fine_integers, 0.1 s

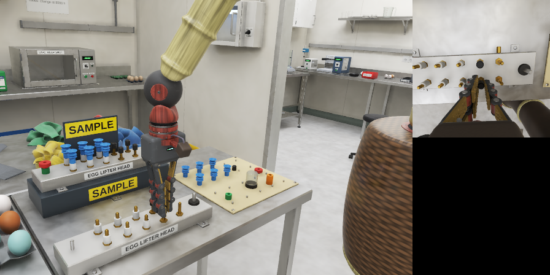R 430 452 928, -1 -1 -100, 7 -100 1, 13. Base. Camera -159 793 1319, 75 -59 -31, -60 -80 5
42978,45175,92752,31339,1097,-179,1313,0,0,0

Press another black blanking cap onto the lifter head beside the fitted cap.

42987,45278,92704,31356,1108,-165,26,6,21,3
